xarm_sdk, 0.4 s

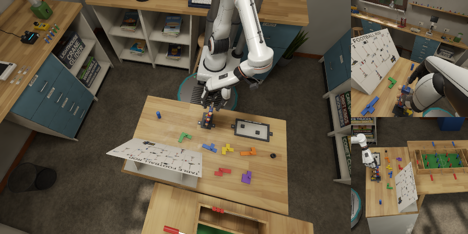R 549 19 222, 39 -2 -92, 1 -100 3, 23, tips 21 35 177, 21 98 178, 9 61 101, -14 56 88, -31 56 80. Base. Camera 947 -27 958, -38 -15 -91, -23 97 -6
arm.set_servo_cartesian([549.3, 19.2, 222.3, 178.2, -22.9, 1.1])
arm.set_gripper_position(145)
arm.move_thumb(21.5, 35.3, 176.6)
arm.move_index(21.0, 98.4, 178.0)
arm.move_middle(9.4, 61.1, 100.9)
arm.move_ring(-14.1, 56.4, 88.1)
arm.move_little(-30.8, 55.7, 80.3)
base.move(0.0, 0.0, 0.0)

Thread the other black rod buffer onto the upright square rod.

arm.set_servo_cartesian([511.0, 47.5, 255.7, 179.0, -24.3, -2.5])
arm.set_gripper_position(142)
arm.move_thumb(21.1, 35.6, 176.6)
arm.move_index(21.0, 97.3, 177.8)
arm.move_middle(8.4, 62.2, 104.6)
arm.move_ring(-14.1, 56.4, 92.3)
arm.move_little(-29.8, 55.3, 84.2)
